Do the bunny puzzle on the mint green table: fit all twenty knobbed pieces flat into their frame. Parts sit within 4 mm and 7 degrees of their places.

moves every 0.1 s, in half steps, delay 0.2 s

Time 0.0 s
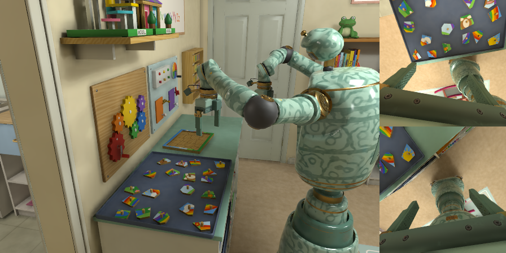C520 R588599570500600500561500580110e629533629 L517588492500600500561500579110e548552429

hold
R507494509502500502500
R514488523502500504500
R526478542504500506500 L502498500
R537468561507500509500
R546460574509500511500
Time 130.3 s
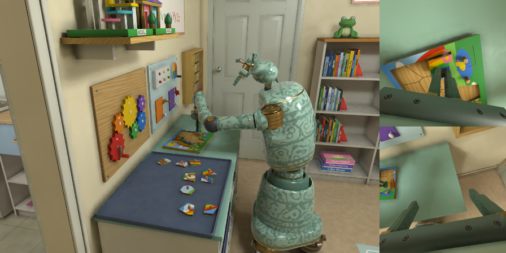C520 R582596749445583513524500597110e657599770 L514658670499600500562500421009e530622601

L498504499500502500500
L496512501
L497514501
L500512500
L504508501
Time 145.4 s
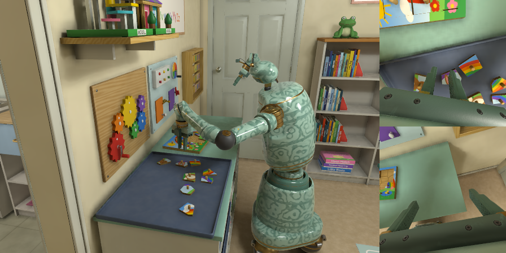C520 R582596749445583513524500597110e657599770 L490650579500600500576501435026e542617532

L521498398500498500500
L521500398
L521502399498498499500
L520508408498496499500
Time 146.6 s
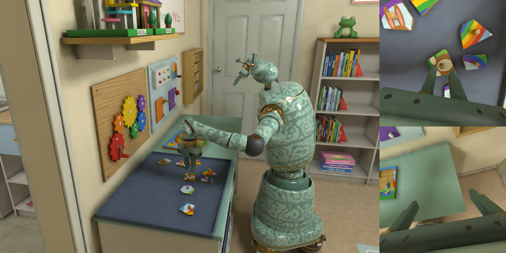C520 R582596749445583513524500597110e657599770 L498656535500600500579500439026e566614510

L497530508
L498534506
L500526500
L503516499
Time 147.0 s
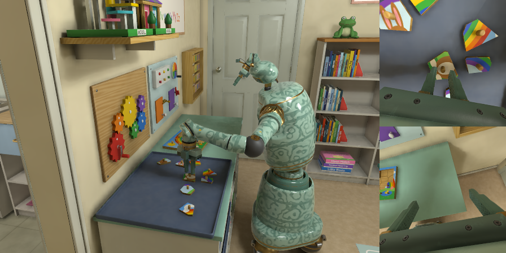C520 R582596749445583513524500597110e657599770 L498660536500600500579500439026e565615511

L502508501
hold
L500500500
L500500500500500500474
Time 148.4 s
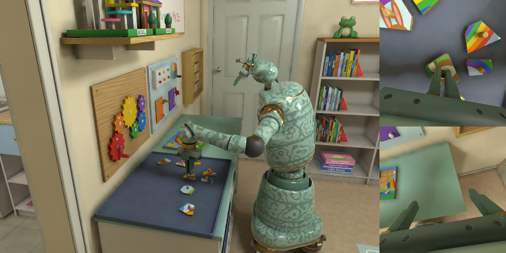C520 R582596749445583513524500597110e657599770 L498659537500600500584500446009e565615511

L505470535499462502500
L507476542502462501500
L509482549502464501500
L508486551500464500500
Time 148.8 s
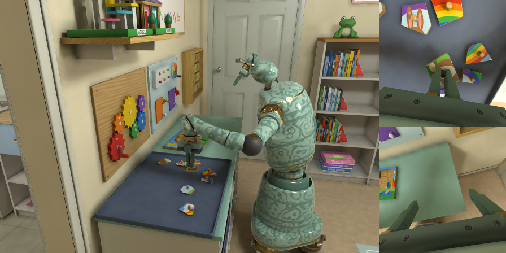C520 R582596749445583513524500597110e657599770 L499653543499600499595500469009e564614512

L510490554500462500500
L510494554500462500500
L508496551502462501500
L508498553502462501500
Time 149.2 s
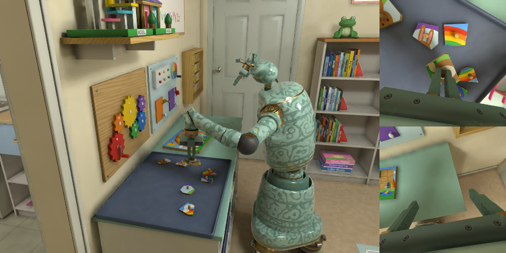C520 R582596749445583513524500597110e657599770 L501651556500600499600500500009e559613515

L510500554500462500500
L510500554500464500500
L508498551502464501500
L508498551502462501500
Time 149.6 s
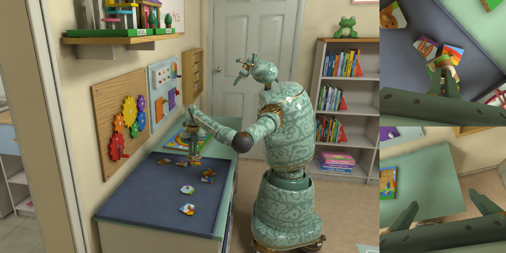C520 R582596749445583513524500597110e657599770 L503651568500600499596500528009e554613519

L510500554500462500500
L508500553500464500500
L508498553502464501500
L510498554502462501500
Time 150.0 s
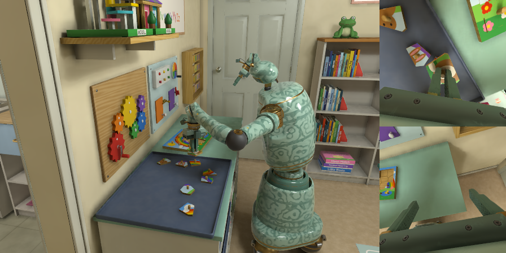C520 R582596749445583513524500597110e657599770 L505651580500600499584500554009e548612524

L510500554500462500500
L508498553500464500500
L508498553502464501500
L508498551502462501500
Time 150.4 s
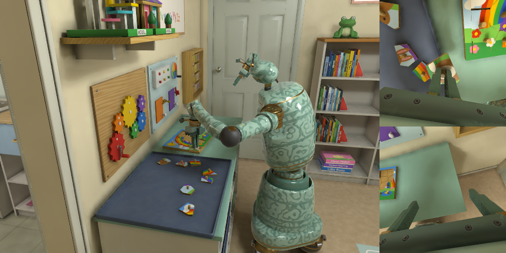C520 R582596749445583513524500597110e657599770 L507650592501600499565500576009e542610530

L508500551502462501500
L508500553502462501500
L510498554502464501500
L510498554500464500500
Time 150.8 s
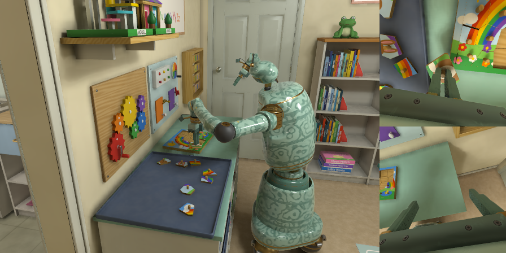C520 R582596749445583513524500597110e657599770 L508651603501600500541500591009e537608537

L510498552500464500500
L508498553502462501500e480494540
L508498553502462501500
L508500551502464501500
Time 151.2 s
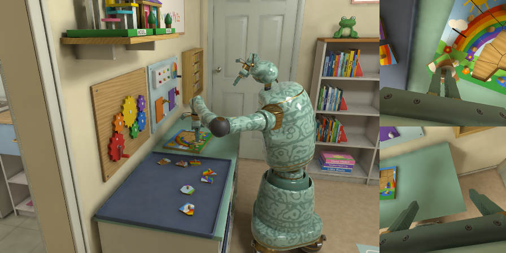C520 R582596749445583513524500597110e657599770 L510650614501600500517500599009e534605544

L508500551502464501500
L510502554500462500500
L510502552500464500500
L508506547501464503500
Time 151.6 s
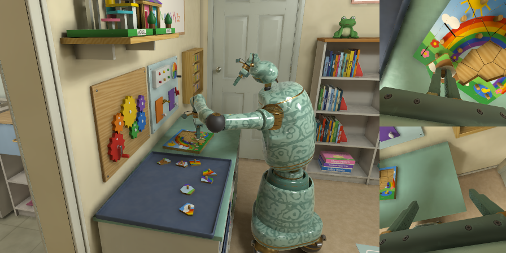C520 R582596749445583514524500597110e657599770 L512651627501600500484500599009e529602556

L506506544501462503500
L506508540502464501500
L506512534502464501500
L506514527502464501500
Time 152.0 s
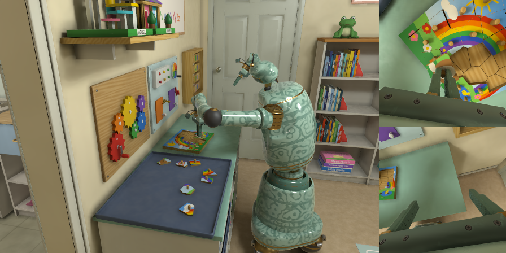C520 R582596749445583513524500597110e657599770 L514652636500600500460500592009e527600563

L504518520502466501500e496508518
L503520511500478500500
L501522503500490500500
L502514501
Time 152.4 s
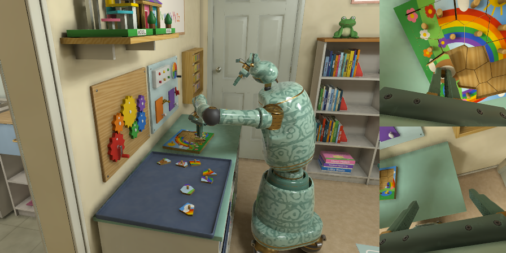C520 R582596749445583513524500597110e657599770 L515657642501600501437500578009e526600569

L503504499
hold
hold
L502500501
L501504503
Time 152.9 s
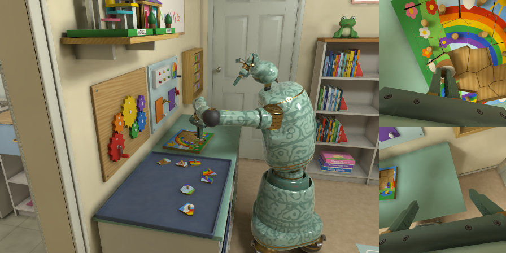C520 R582596749445583513524500597110e657599770 L515659642500600501436499577009e526601569

L502508501
L503510499
L503510499
L505510497
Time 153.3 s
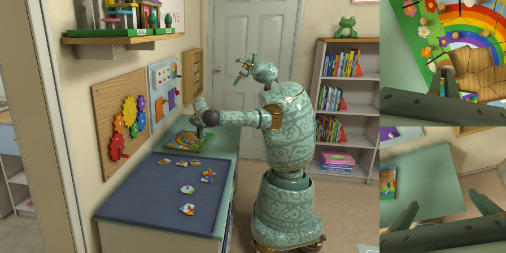C520 R582596749445583513524500597110e657599770 L515660642500600501436499577009e526603569

L505508497
L503506497
hold
hold
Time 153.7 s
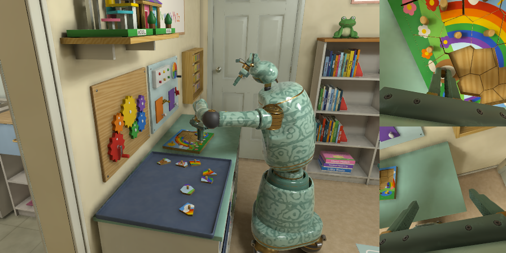C520 R582596749445583513524500597110e657599770 L516662642500600501436499577009e526604569

L502500501500500500517
hold
hold
hold
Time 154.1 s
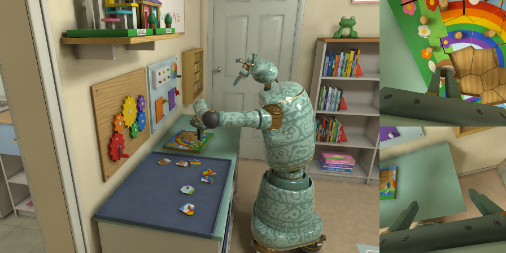C520 R582596749445583513524500597110e657599770 L516663642501600501436499577025e526604569

L501496498
L501482498
L497466495500504500500
L484456478500510500500
L468452458500516500500
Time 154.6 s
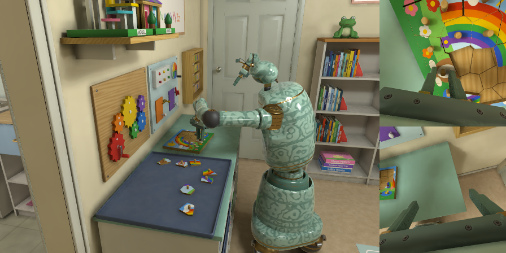C520 R582596749445583513524500597110e657599770 L516660642500600501436499577026e526603568

L455462439500518500500
L444474427498518499500
L440488419498518499500
L440496419500518500500e514518452
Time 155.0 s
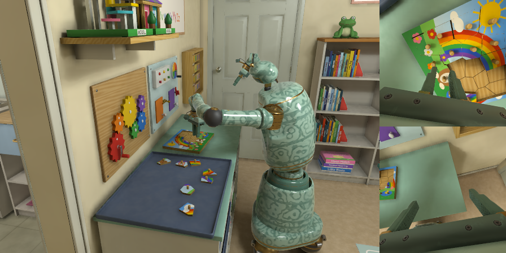C520 R582596749445583513524500597110e657599770 L507651631500600501446499584026e528599561

L440498419499518502500e511522461
L439498419497518501500
L440500419498518499500
L442500420498518499500
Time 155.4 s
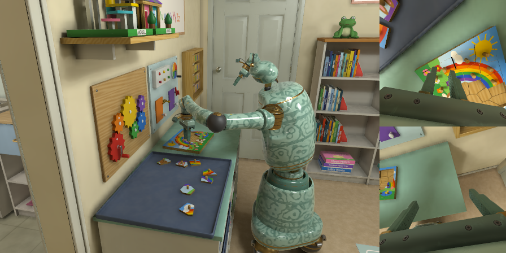C520 R582596749445583513524500597110e657599770 L492650611500600501460499592026e531603549

L440498419499518502500
L439498419499518502500
L442502422499518502500
L443506424497518501500
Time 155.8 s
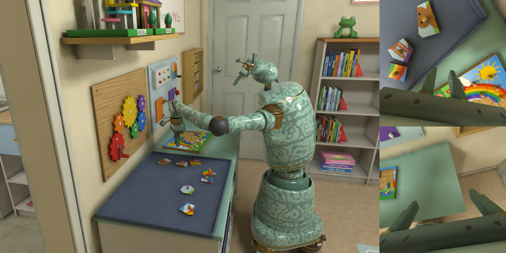C520 R582596749445583513524500597110e657599770 L478650593501600501473499596026e533605545

L450510435497518501500
L458514448499518502500
L470518463499516502500
L482520477499512502500
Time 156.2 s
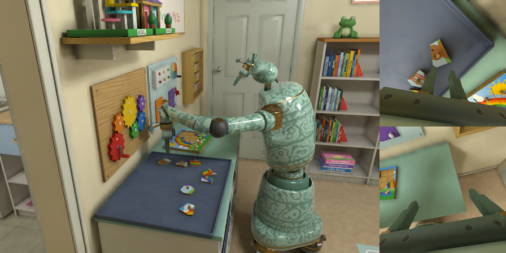C520 R582596749445583513524500597110e657599770 L468653580501600500485500599026e532607547

L492512491499506502500
hold
hold
L500500500
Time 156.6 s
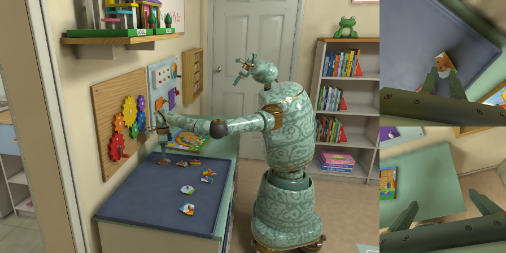C520 R582596749445583513524500597110e657599770 L464656575500600500493500600026e531609548

L500500500
L501502503
L501514504
L499528504
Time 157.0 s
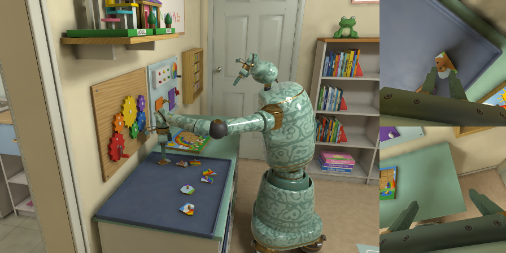C520 R582596749445583513524500597110e657599770 L464656576500600500492500600026e531609548

L499530502
L499526502
L500516500
L502508501
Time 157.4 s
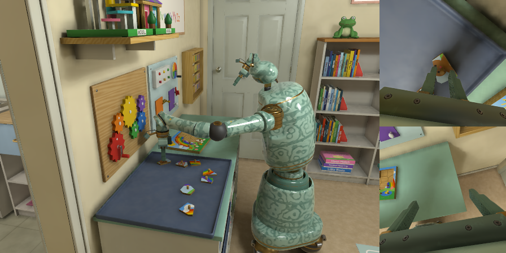C520 R582596749445583513524500597110e657599770 L464663576500600500492500600026e531612549

L503502499500502500500
L501500498
hold
L502500501500500500474
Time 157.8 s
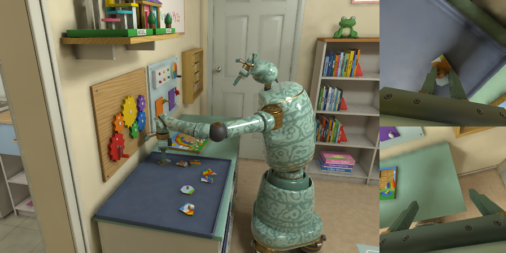C520 R582596749445583513524500597110e657599770 L464664576500600500493500600026e531613549

hold
hold
hold
hold
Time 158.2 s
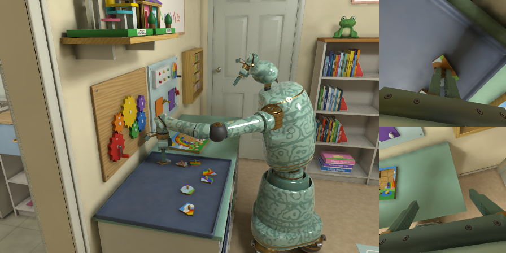C520 R582596749445583513524500597110e657599770 L464664576500600500493500600009e532613549

hold
L500484500500502500500
L500470500500508500500
L504466506500522500500
L507468511500532500500
L511472516500536500500
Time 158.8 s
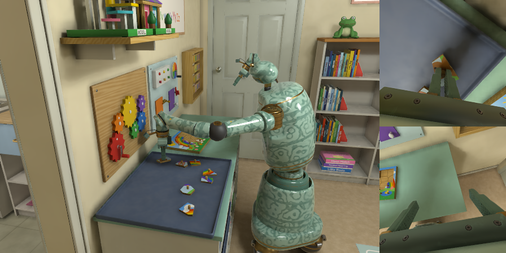C520 R582596749445583513524500597110e657599770 L464660576500600500498500600009e531612549

L515474524500538500500
L517476531498538499500
L520480536498538499500
L523484539500538500500
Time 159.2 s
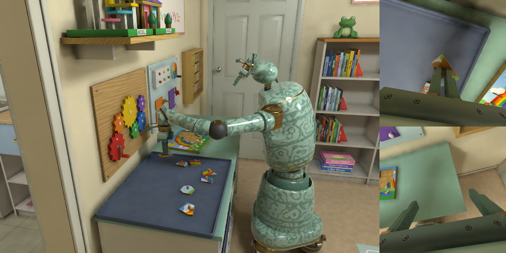C520 R582596749445583513524500597110e657599770 L467654581500600500526500596009e531610548

L525486540501538498500
L525490540501536498500
L525494540500538500500
L525498540500538500500
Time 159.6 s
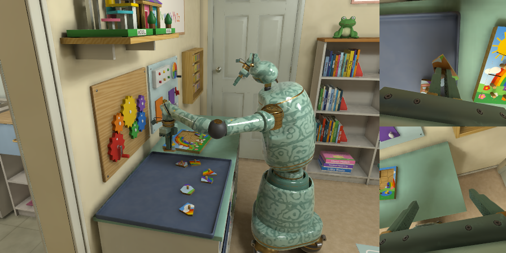C520 R582596749445583513524500597110e657599770 L472651589500600499553501585009e531609549

L522498541500538500500
L522500541500538500500
L525500540501536498500
L525500540501536498500
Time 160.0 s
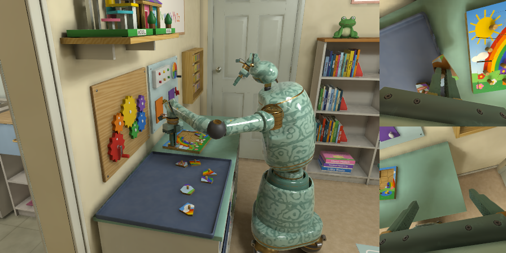C520 R582596749445583513524500597110e657599770 L477650600499600500578501563009e530611551

L524498542500538500500
L524498542500538500500
L525498540500538500500
L525500540500538500500
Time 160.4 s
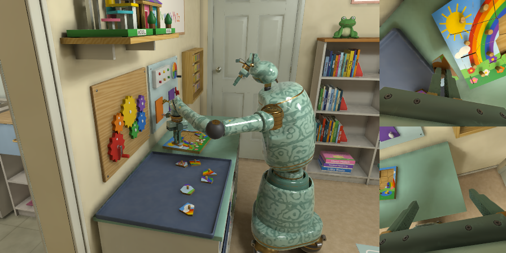C520 R582596749445583513524500597110e657599770 L482650608499600500591501541009e530612553

L523500539501536498500
L524500542501536498500
L524498542500538500500
L525498540500538500500e496514526
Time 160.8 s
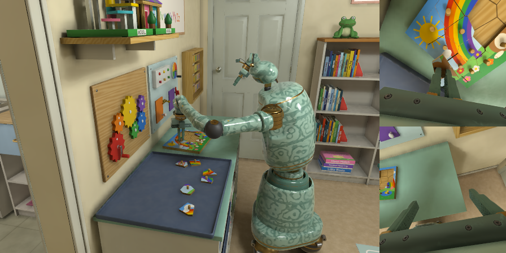C520 R582596749445583513524500597110e657599770 L488651618500600500599500510009e528613559

L523500539500536500500
L522500541500536500500
L524500542500538500500
L525500540500538500500
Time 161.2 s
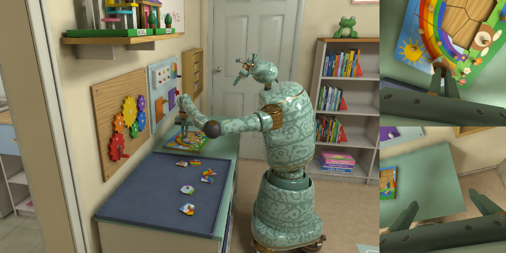C520 R582596749445583513524500597110e657599770 L492651626500600500599501485009e527615563

L525500540500536500500
L523502539500536500500
L522506537500538500500
L520506534502538501500
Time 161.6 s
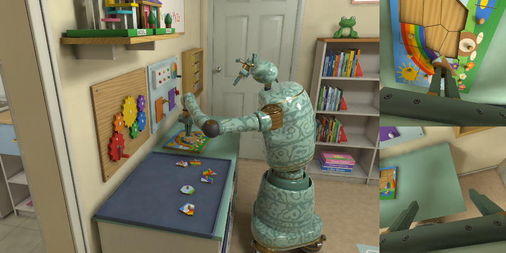C520 R582596749445583513524500597110e657599770 L498651636500600500589501454009e526617571

L519506532502538501500
L516508527500538500500e499504521
L515512524498536499500e501508522
L512514521500536500500
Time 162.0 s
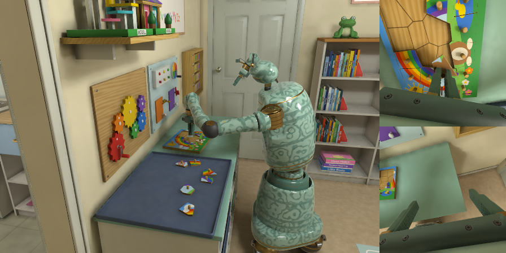C520 R582596749445583513524500597110e657599770 L502653642499600501574501433009e526620575

L510516516500534500500
L506520508500522500500
L504522501500512500500
hold
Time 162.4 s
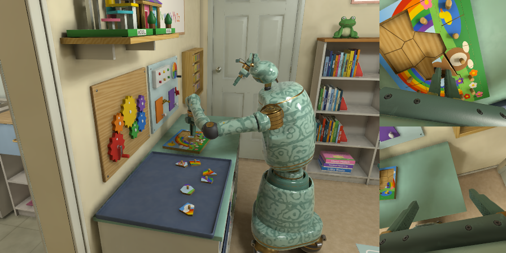C520 R582596749445583513524500597110e657599770 L504657646500600501553501415009e527624580

L501504498
hold
hold
L498502499
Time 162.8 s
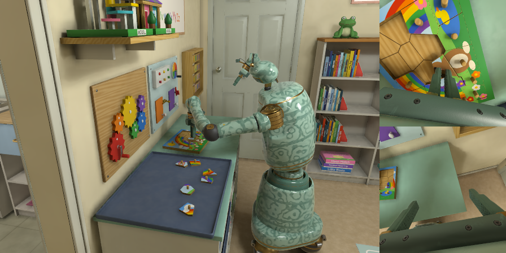C520 R582596749445583513524500597110e657599770 L505659646500600501551501414009e528626580

L497506497
L499508497
L501510498
L501510496
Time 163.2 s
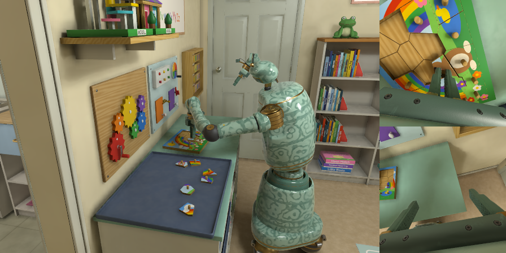C520 R582596749445583513524500597110e657599770 L504660646500600501551501414009e528626580

L502510494
L501508496
L503504499
L503502499
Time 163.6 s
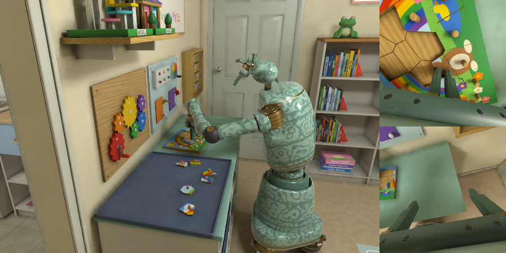C520 R582596749445583513524500597110e657599770 L504663645500600501551501414009e529629579

hold
hold
L501502498500500500517
hold
hold
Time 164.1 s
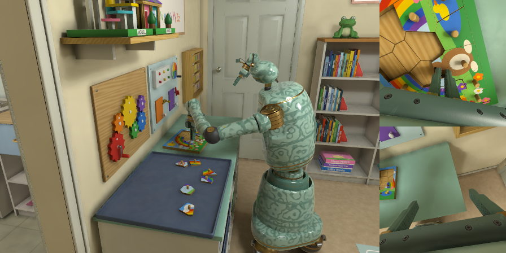C520 R582596749445583513524500597110e657599770 L504663645500600502551501414009e529629579

hold
L502490501500498500500
L501474498500496500500
L501460484501490498500
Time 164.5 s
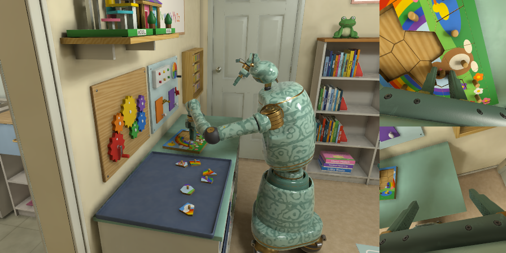C520 R582596749445583513524500597110e657599770 L504663645500600502551501414026e529629579

L503450459501482496500
L503454434501476496500
L504466413503472497500e507476414
L504480400503472497500e517490404
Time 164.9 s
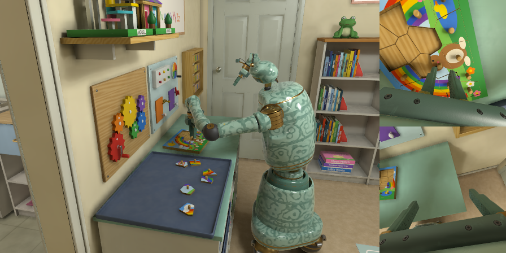C520 R582596749445583513524500597110e657599770 L504655641501600502558501419026e527622574

L506492394501472496500e524494403
L505498396501472496500
L505500396503474497500
L506500394503474497500
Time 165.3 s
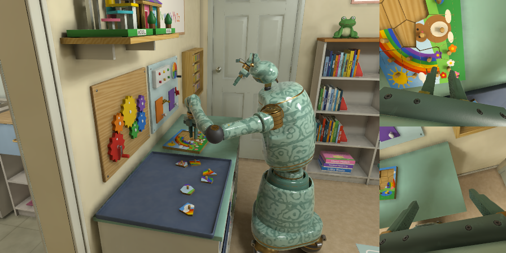C520 R582596749445583513524500597110e657599770 L505650620502600504574501433026e530619554

L505500396501472496500
L504500398501472496500
L504502400503474497500
L503508408503474499500
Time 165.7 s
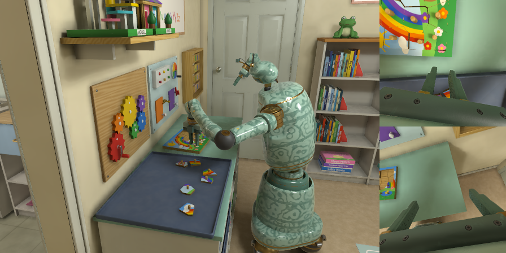C520 R582596749445583513524500597110e657600770 L505651594503600507588501452026e543617530

L503512421503472499500
L503516440503474499500
L502520461503480499500
L503518478501486498500
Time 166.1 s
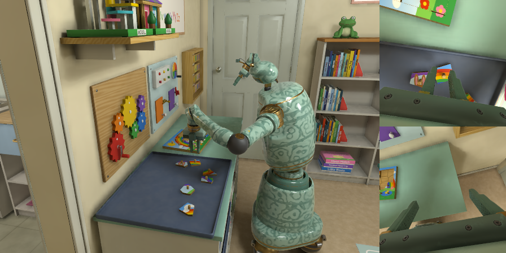C520 R582596749445583513524500597110e657600770 L506652577503599510595500469026e553616520

L501508492
hold
hold
L499514502e502512501
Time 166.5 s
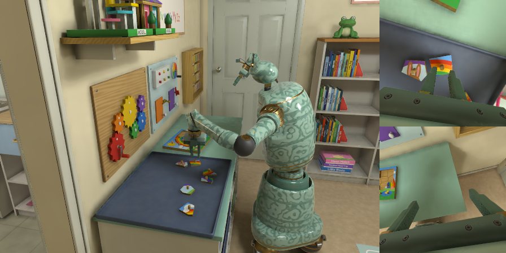C520 R582596749445583513524500597110e657600770 L506656571503599512598500480026e557616516

L499528504e501518503
L499530504e502516501
L499524502
L502516501
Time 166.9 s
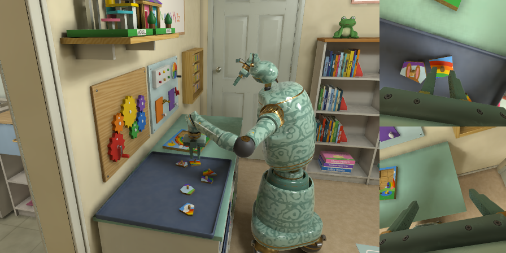C520 R582596749445583513524500597110e657599770 L506660572503599512598500480026e557619517

L502508501
hold
L500500500
L500500500500500500474
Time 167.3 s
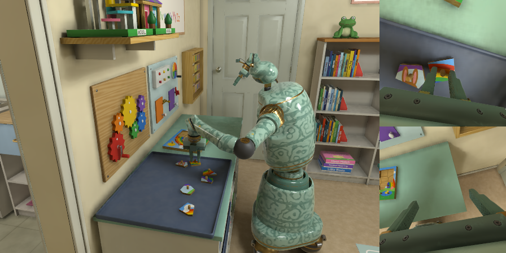C520 R582596749445583513524500597110e657600770 L506663572503599512598500480026e557620517

hold
hold
hold
hold
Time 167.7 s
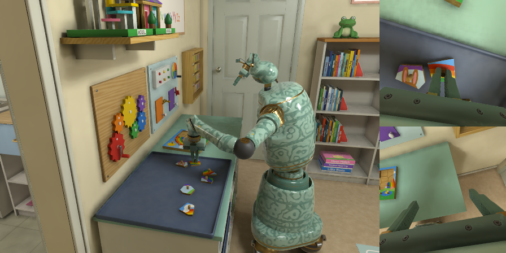C520 R582596749445583513524500597110e657600770 L505663572503599512598500480009e557620517

hold
L500482500500494500500
L497462508500488500500
L494450532499480502500
L487448559500474500500
L481460582500472500500
